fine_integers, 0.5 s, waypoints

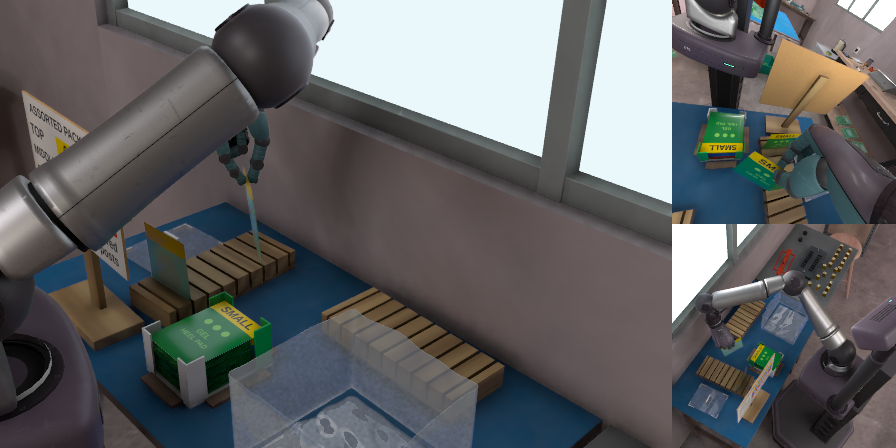R 451 267 217, 2 -18 -98, -95 30 -8, 0, tips 16 39 124, 16 53 125, 7 45 64, -10 42 58, -22 41 52. Base. Camera 51 -711 707, 43 77 -48, 87 -49 1
45102,26737,21666,17934,-24598,2462,0,1568,3850,12394,1648,5329,12455,656,4493,6438,-969,4150,5775,-2163,4081,5230,0,0,0

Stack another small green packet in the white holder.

43778,25482,21931,11835,-27235,3901,42,1638,4344,12254,1672,4853,12274,654,4489,6420,-988,4104,5806,-2134,4083,5220,5,3,0
